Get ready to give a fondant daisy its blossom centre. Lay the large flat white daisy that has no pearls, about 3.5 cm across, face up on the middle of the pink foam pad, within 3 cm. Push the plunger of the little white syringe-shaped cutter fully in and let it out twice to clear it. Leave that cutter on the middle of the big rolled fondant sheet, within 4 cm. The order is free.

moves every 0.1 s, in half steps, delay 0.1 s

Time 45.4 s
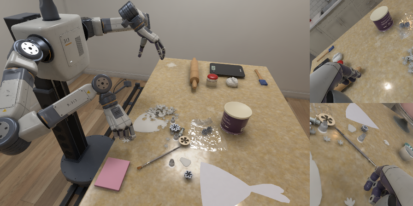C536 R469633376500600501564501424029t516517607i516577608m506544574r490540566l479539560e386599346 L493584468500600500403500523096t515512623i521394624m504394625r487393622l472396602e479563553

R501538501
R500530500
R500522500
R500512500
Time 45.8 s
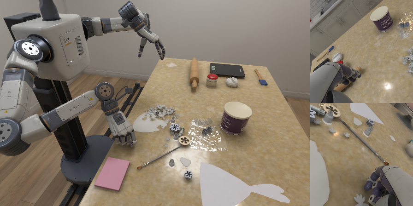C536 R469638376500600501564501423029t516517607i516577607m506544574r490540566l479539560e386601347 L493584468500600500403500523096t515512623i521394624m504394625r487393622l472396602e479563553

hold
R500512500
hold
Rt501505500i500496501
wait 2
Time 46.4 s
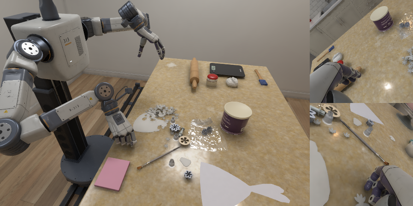C536 R469638376500600501564500423027t516519606i516576607m506544574r490540566l479539560e385601347 L493584469500600500403500523096t515512623i521394624m504394625r487393622l472396602e479563553

Ri501496501
Rt500502500i500496501
Ri500496501
Rt500497500i500496501
Ri500496501
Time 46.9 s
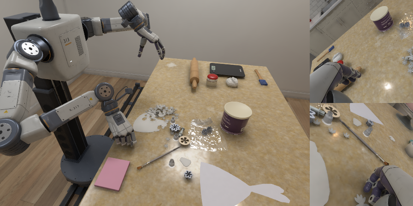C536 R469639376501600500564500423021t516522606i517573607m506544574r490540566l479539560e385601347 L493584469500600500403500523096t515512623i521394624m504394625r487393622l472396602e479563553

Ri500496501
Ri500496501
Ri500496501
Ri500496501
Ri500496501
Ri500496501
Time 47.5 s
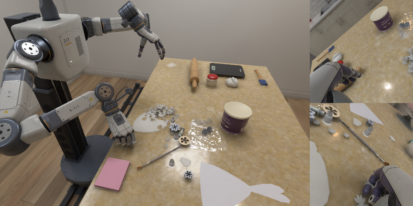C536 R469639376500600501564500423020t516521606i517566607m506544574r490540566l479539560e385601347 L493584468500600500403500523096t515512623i521394624m504394625r487393622l472396602e479563553

Ri500496501
Ri500496501
Rt500500501i500500501r500500499
Rt500503500i500498500m500500497r500500497l500500497
Rl501500497
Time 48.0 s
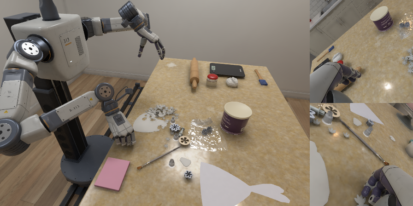C536 R469639376500600501564500423018t516521606i518563607m506544573r490540565l478539559e385601347 L493584468500600500403500523096t515512623i521394624m504394625r487393622l472396602e479563553

Rt500503500i500497500m500500497r500500497
Rt500502500i500497500m500500497r500500497l501501498
Rt501502500i501496500m500500497r500500497l500500498
Rm500500497r500500497l500500498
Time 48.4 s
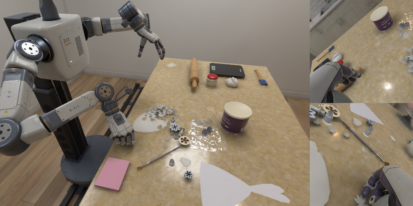C536 R469639376500600501564500423014t516524606i518562606m506544570r490540562l479540556e385601347 L493584468500600500403500523096t515512623i521394624m504394625r487393622l472396602e479563553

Rt501502500m500500497r500501497l500500498
R499506501i500496500m500500497l500501498
R499502501
R500492500
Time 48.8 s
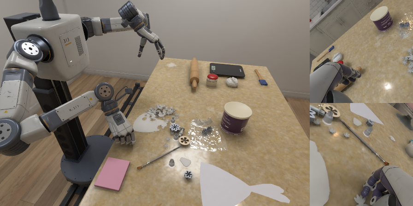C536 R469639376500600501564500423013t517525606i518562607m506544566r490541559l478540553e385601347 L493584468500600500403500523096t515512623i521394624m504394625r487393622l472396602e479563553

R499478499t500503499i501495499m500501499r500501499l500501499
R499456493500498500500
R497446483500494500500i501494498r500501499
R493456453500492500500
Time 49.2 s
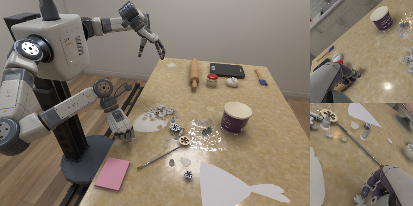C536 R469633375500600501565501424013t517526607i518562608m506545565r490542558l478541552e386599346 L493584468500600500403500523096t515512623i521394624m504394625r487393622l472396602e479563553

R491474424500490500500
R487488405500490500500
R485496401500488500500
R487500405500488500500
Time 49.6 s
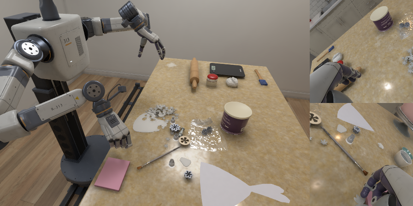C536 R467628360499600501570501429012t517526607i518561608m506545564r490542557l478541552e376590342 L493584468500600500403500523096t515512623i521394624m504394625r487393622l472396602e479563553

R490500411499490499500
R490504422499492499500
R490512434499492499500
R494526458
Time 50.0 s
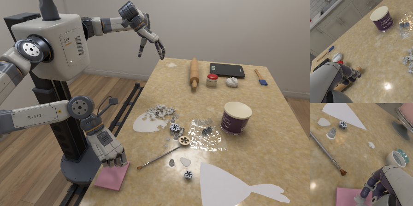C536 R465628342499600500575500434012t517526607i518561608m506545564r490542557l478541552e365581339 L493584468500600500403500523096t515512623i521394624m504394625r487393622l472396602e479563553

R496534476500496500500
R499534490
R500526497
R501514501
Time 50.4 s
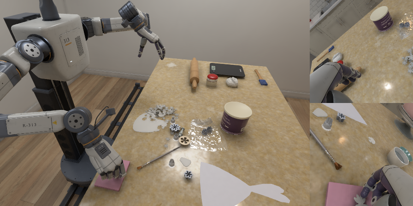C536 R464635337499600500577501436012t517526607i518561608m506545564r490542557l478541552e363579339 L493584468500600500403500523096t515512623i521394624m504394625r487393622l472396602e479563553

R500506500
hold
hold
Rt500502499i501495498
Rt499500499i500500499m500499502r500500502l501499501
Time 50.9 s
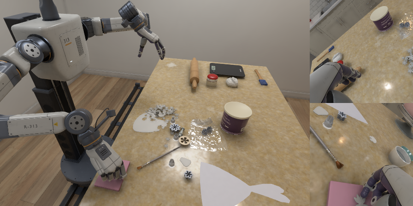C536 R464636337500600500577500436012t517526607i518561608m506545564r490542557l478541552e363580339 L493584468500600500403500523096t515512623i521394624m504394625r487393622l472396602e479563553

Rt499495501i499509499m500499506r500497503l500499502
Rt498492500i498515499m500500506r500500505l500499504
Rt498492501i498514500m500500506r500499504l500499503
Rt498495500m500500505
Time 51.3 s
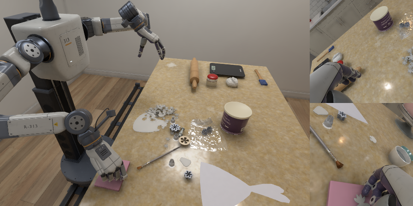C536 R464636337500600500577500436020t516522607i517569608m506544570r490540561l478540555e363580339 L493584468500600500403500523096t515512623i521394624m504394625r487393622l472396602e479563553

Rt500498499r500500502l500500502
Rr500500502
hold
Rt501500500r500500502l501500502
Rl501499502
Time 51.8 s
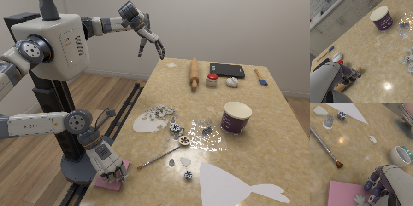C536 R464636337500600500577500436028t516517607i516577608m506544575r491540565l479540559e363580339 L493584468500600500403500523096t515512623i521394624m504394625r487393622l472396602e479563553

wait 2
R500496500t499496504i499506506
R500492500t499491511i500509512
R500490500t499492510i500510512
R501494499i500512509
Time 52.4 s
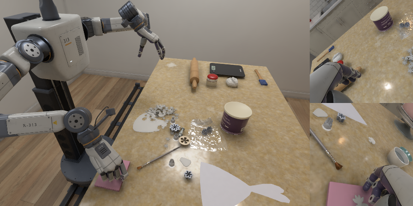C536 R464634338500600500577500436035t516511614i516579616m506544575r491540566l479539560e363579339 L493584469500600500403500523096t515512623i521394624m504394625r487393622l472396602e479563553

R503500497t499498502i499513505
R503502497t500499501i499512502
R501500499t499499500
R501490499i500501499
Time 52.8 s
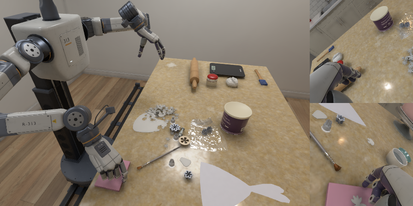C536 R464633337500600500577500436045t515508618i515592622m506544575r491540566l479539560e363579339 L493584468500600500403500523096t515512623i521394624m504394625r487393622l472396602e479563553

R500480500t500499500i500495498
R500472500t501500500i500494497
R500462500i500496498
R500456500
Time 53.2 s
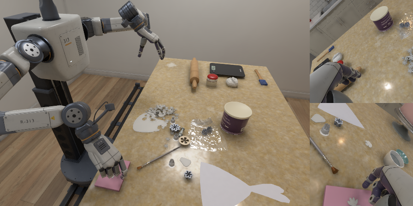C536 R464628337500600500577500436043t515507618i515587620m506544575r491540566l479539560e363578339 L493584468500600500403500523096t515512623i521394624m504394625r487393622l472396602e479563553

R500456500
R500464500
R500478500
hold
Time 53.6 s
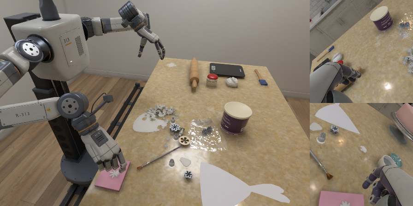C536 R464620337500600500577500436043t515507618i515586619m506544575r491540566l479539560e363576339 L493584468500600500403500523096t515512623i521394624m504394625r487393622l472396602e479563553

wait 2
Rt500499501i500501501
Rt500495503i499505503
Rt501489505i500512505
Rt497485504i500514503
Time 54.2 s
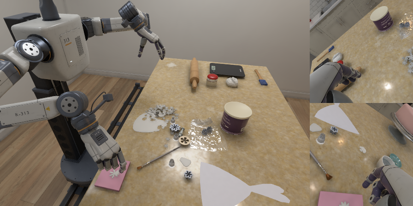C536 R464620337500600500577500436049t515504620i515591622m506544575r491540566l479539560e363576339 L493584468500600500403500523096t515512623i521394624m504394625r487393622l472396602e479563553

Rt501487502i501511501
Rt502493500i500506499
Rt501497500i500503500
hold
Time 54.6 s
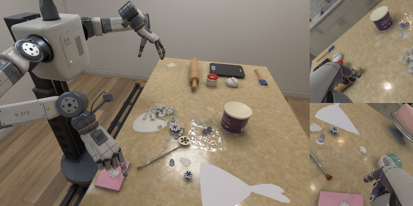C536 R464620337500600500577500436070t516489623i515605624m506544575r491540566l479539560e363576339 L493584468500600500403500523096t515512623i521394624m504394625r487393622l472396602e479563553

Rt499499500
hold
Rt499502501i500497501
R509498506t500512501i500482502
R523496517500498500500e523516500
R541492529500496500500t500513500i500487500
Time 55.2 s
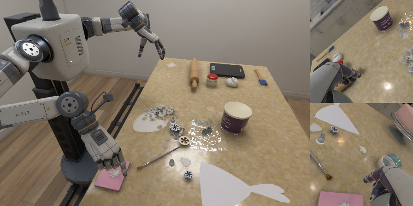C536 R465620338500600500577500436064t515492624i515599625m506544575r491540566l479539560e364577339 L493584468500600500403500523096t515512623i521394624m504394625r487393622l472396602e479563553

R557490539500494500500t500512500i500489500
R568490551500492500500t500513500i500488500
R577490556500490500500t500513500i500488500
R579490559500490500500t500511500i500488500
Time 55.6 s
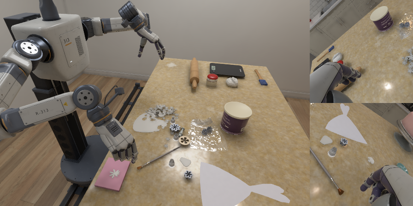C536 R475618346500600500580500440038t515509624i515580626m506544575r491540566l479539560e376585340 L493584468500600500403500523096t515512623i521394624m504394625r487393622l472396602e479563553

R582492559500488500500t500510500i500488500
R582496559499488499500t500509500i500494500
R582500559499486499500t500509500i500494500
R581504560500488500500t500500499
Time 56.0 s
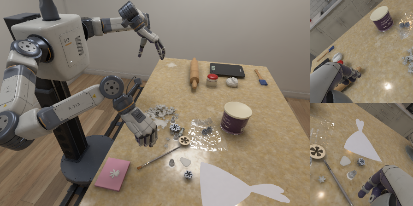C536 R494616359500600500585500447017t515524624i515567626m506544575r491540566l479539560e400593348 L493584468500600500403500523096t515512623i521394624m504394625r487393622l472396602e479563553

R581504560500488500500t500504499i501490498m500500498r500500499l500500499
R578508558499488499500t500503500i500499500m500499500r499500500l500501500
R572510555500490497500t500503501l500501500
R565510548500492497500t500503501m500500501l500500501e555498538
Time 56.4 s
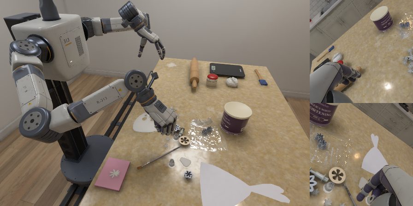C536 R509617370499600500589501454009t515527624i516560625m506544574r490540566l479539559e413595355 L493584468500600500403500523096t515512623i521394624m504394625r487393622l472396602e479563553

R557508542500494500500t500503499i500497499l500499500
R547506532500496500500t500502500i500501500
R538506530499496499500
R526504520
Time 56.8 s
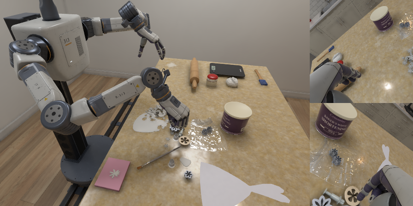C536 R522619380499600500591501459007t515531624i515562625m506543575r490540566l478539560e425594365 L493584468500600500403500523096t515512623i521394624m504394625r487393622l472396602e479563553

R511502508
R503500500501500499500
hold
hold
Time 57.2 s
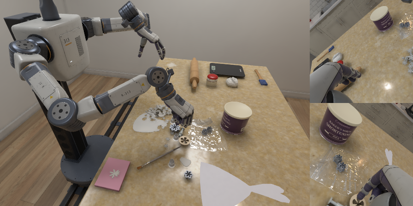C536 R525619382500600500591500459008t515531625i515563626m506544575r490540566l478539560e426594366 L493584468500600500403500523096t515512623i521394624m504394625r487393622l472396602e479563553

R503508503
R507522507
R509536508500502500500
R507544507
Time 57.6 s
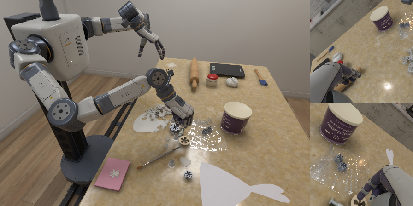C536 R525621382500600500591500460008t515531625i515563626m506544575r490540566l478539560e426595366 L493584468500600500403500523096t515512623i521394624m504394625r487393622l472396602e479563553

R506546503500502500500
R506540500
R504532499
R504524499
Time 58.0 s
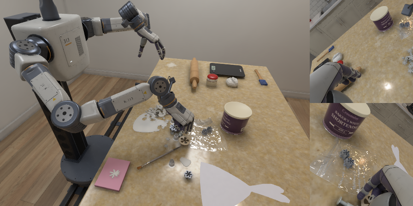C536 R527630383500600500591500458008t515531625i515563626m506544575r490540566l478539560e426599368 L493584468500600500403500523096t515512623i521394624m504394625r487393622l472396602e479563553

R504514499
R501506499
hold
hold
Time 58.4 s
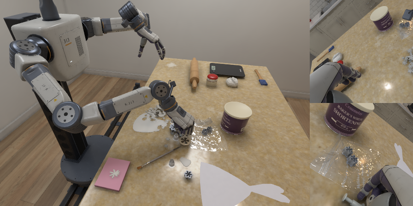C536 R527634383500600500591500458008t515531625i515563626m506544575r490540566l478539560e426600369 L493584468500600500403500523096t515512623i521394624m504394625r487393622l472396602e479563553

Rt500502500i500498500
Rt499505500i500495500
Ri500494500
Rt500505500i501494500
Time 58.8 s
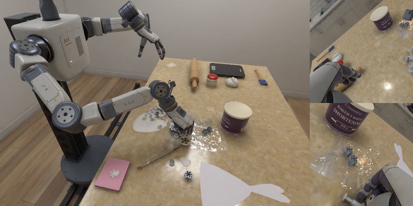C536 R527634383500600500591500458005t515533625i515562626m506544575r490540566l478539560e426600369 L493584468500600500403500523096t515512623i521394624m504394625r487393622l472396602e479563553

Rt500505500i501493500
Rt500501499i500497499
Rt501506498i501492497m500500499r500500499
Rt501511496i502488495m500500497r500500497l501500497
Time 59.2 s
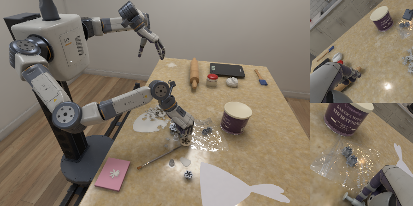C536 R527633383500600500591500458000t515536625i516558627m506544575r490540566l478539560e426600369 L493584468500600500403500523096t515512623i521394624m504394625r487393622l472396602e479563553

Rt502514495i503487495
Ri502487495m500500497r500500497
Rt502514495m500500497r500500497l501501497
Rm500500497
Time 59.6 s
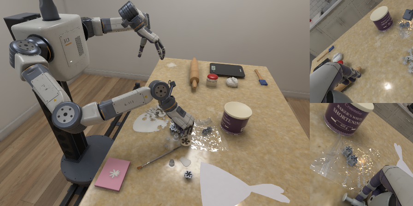C536 R527634383500600500591500458000t515537624i517557626m506544571r490540563l479539557e426600369 L493584468500600500403500523096t515512623i521394624m504394625r487393622l472396602e479563553

Rm500500497r500500497l501501498
Rm500500497r500501497l500500498
R503490500
R501476501m500500497r500501497l500501498
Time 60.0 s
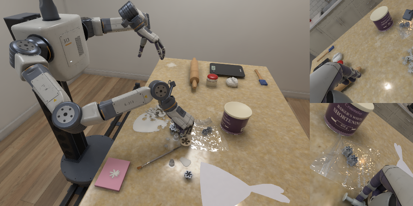C536 R527634383500600500591500458000t515537624i516557626m506544567r490540559l479540553e426600369 L493584468500600500403500523096t515512623i521394624m504394625r487393622l472396602e479563553

R493456504
R479442507m500500497r500501498e496476482
R453450516t502513496m500501498r500501499l500501499
R425472527
